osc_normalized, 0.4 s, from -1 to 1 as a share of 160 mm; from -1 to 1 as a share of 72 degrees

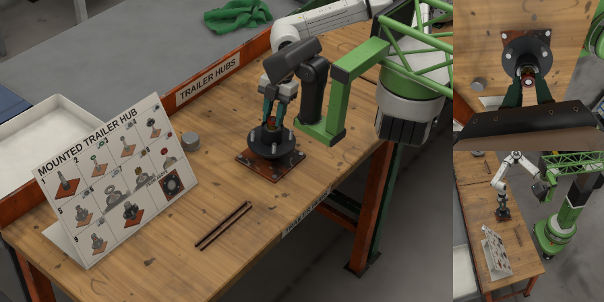R 706 -18 151, -3 17 -98, -98 -18 0, 29. Base. Camera -147 1054 1280, 51 -53 -68, -72 -69 0

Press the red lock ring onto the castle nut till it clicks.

[0.003, -0.002, 0.031, 0.000, 0.000, 0.000, 0.60, 0.000, 0.000, 0.000]
